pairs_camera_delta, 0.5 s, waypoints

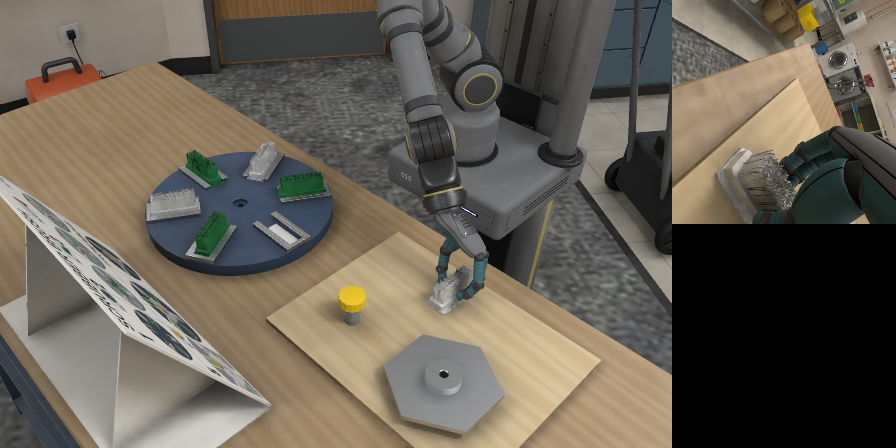R 177 91 980, -22 87 44, 68 46 -57, 28, tips 13 19 105, 18 59 106, 4 60 106. Base. Camera 726, 0 -77 -63

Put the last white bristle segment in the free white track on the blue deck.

position x=+0 y=+0 z=+0 rotation rx=+0.3 ry=-0.1 rz=-0.5 grip=-23 thumb thumb_x=+0 thumb_y=+10 thumb_z=-2 index index_x=-1 index_y=-12 index_z=-2 middle middle_x=+0 middle_y=-8 middle_z=-1 | base forward=+0 left=+0 turn_left=+0.0
